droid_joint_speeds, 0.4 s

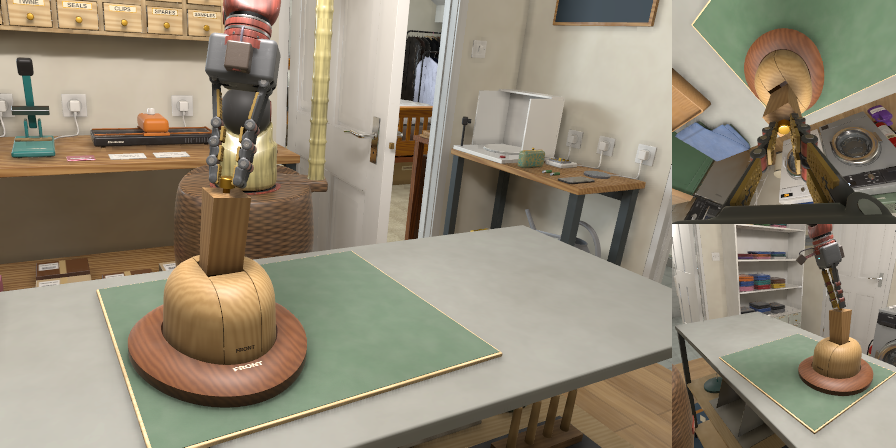R joints -2 7 21 86 -11 46 18, 692 -12 275, 33 -12 -93, 18 98 -7, 20. Torso joints 194. Base. Camera 1430 22 453, -94 15 -32, 14 99 6

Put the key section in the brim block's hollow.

[0.07, 0.04, -0.01, -0.03, 0.15, 0.02, -0.14, 0.92, 0.000, 0.000, 0.000, 0.000]
